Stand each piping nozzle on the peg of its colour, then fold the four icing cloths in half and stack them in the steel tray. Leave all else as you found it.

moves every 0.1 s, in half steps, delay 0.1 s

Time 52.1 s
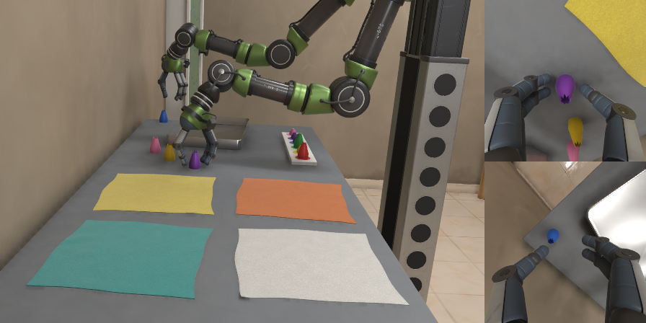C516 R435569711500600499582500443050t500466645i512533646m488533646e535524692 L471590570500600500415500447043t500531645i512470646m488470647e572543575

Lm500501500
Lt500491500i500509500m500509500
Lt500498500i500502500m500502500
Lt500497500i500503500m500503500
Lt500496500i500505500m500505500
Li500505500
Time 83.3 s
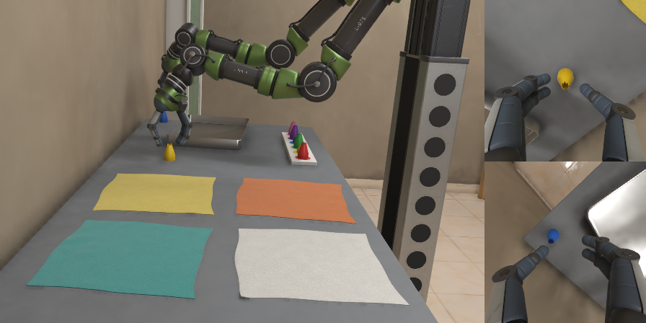C516 R435569711500600499582500443050t500466645i512533646m488533646e535524692 L451582586500600501413500450045t500531646i512470647m488470647e552534581

L502518500
L502524500
L502528500
L502528500
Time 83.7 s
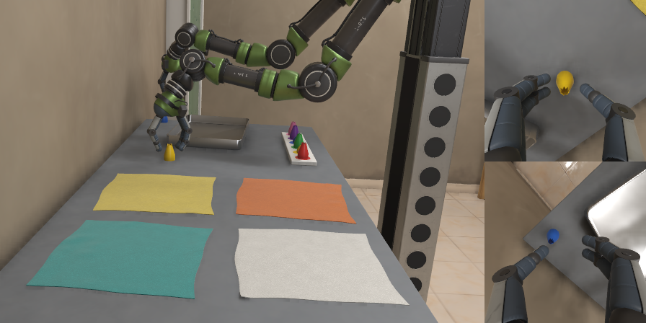C516 R435569711500600499582500443050t500466645i512533646m488533646e535524692 L451586586500600501414500450045t500531646i512470647m488470647e552534581

L502524500
hold
hold
hold
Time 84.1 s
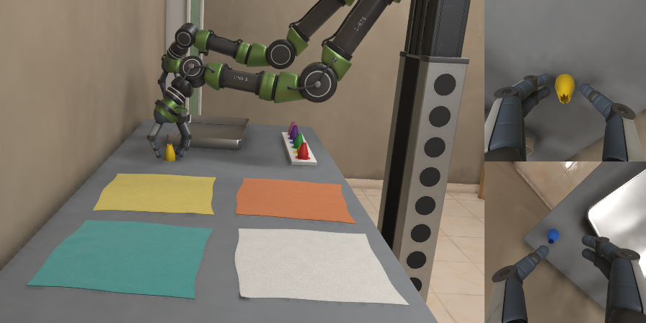C516 R435569711500600499582500443050t500466645i512533646m488533646e535524692 L451590586500600501413500450045t500531646i512470647m488470647e552534581

hold
Lt500494500i500509500m500509500
Li500511500m500511500
Lt500494500i500506500m500506500
Lt500494500i500505500m500505500
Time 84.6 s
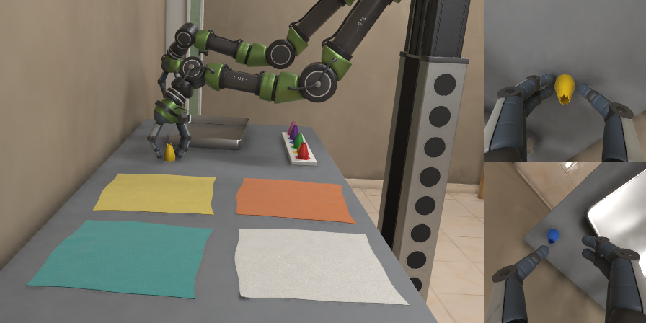C516 R435569711500600499582500443050t500466645i512533646m488533646e535524692 L451590586500600501414500450035t500527646i512475647m488476647e552534581

Lt500498499i500502499m500502499
Lt500496499i500505499m500504499
Lm500504499
hold
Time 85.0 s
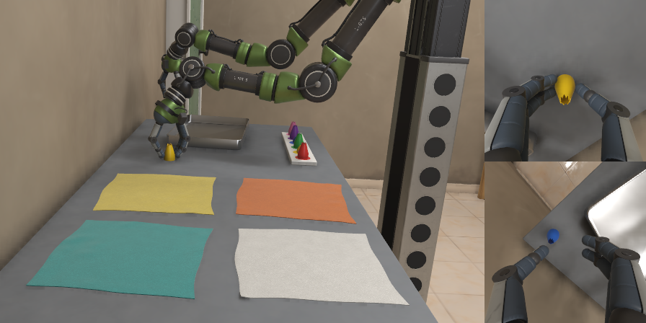C516 R435569711500600499582500443050t500466645i512533646m488533646e535524692 L451590586500600501414500450027t500524645i512480647m488480647e552534581

Lt500497499
hold
hold
hold
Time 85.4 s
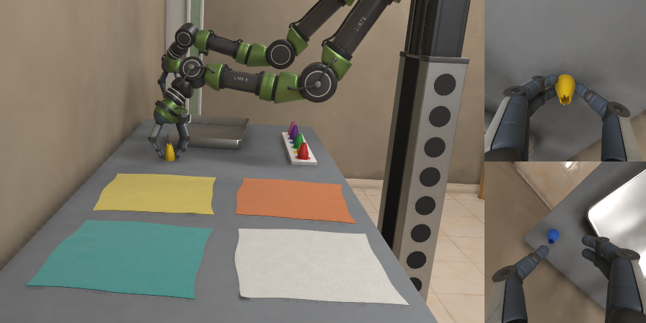C516 R435569711500600499582500443050t500466645i512533646m488533646e535524692 L451590586500600501414500450025t500523645i512481647m488480647e552534581

L502496498
L502490498
L502480498
L502472500
L502460500
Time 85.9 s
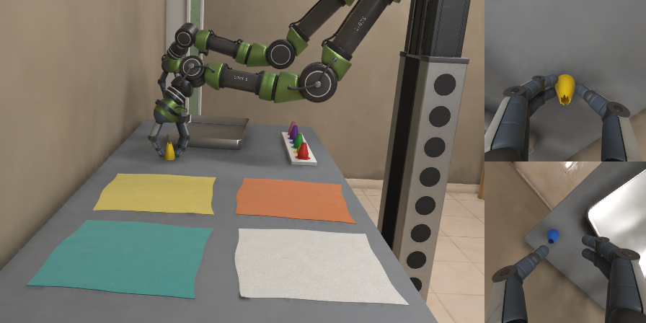C516 R435569711500600499582500443050t500466645i512533646m488533646e535524692 L451589586500600501414500450025t500523645i512481647m488480647e552534581

L504450500
L508442500500502500500
L516438502
L534446508500506500500
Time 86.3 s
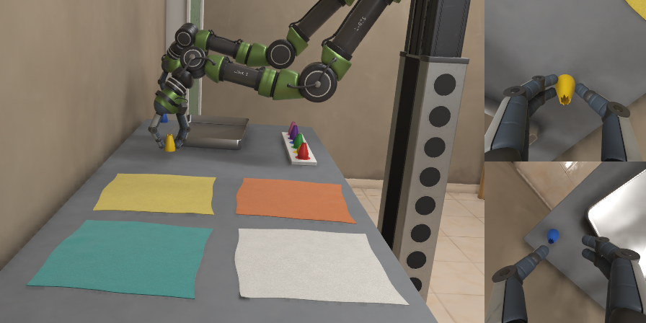C516 R435569711500600499582500443050t500466645i512533646m488533646e535524692 L451582586500600501413500450025t500523645i512481647m488480647e552534581

L556458513500508500500
L574476517500510500500
L584486519500510500500
L588494521500510498500
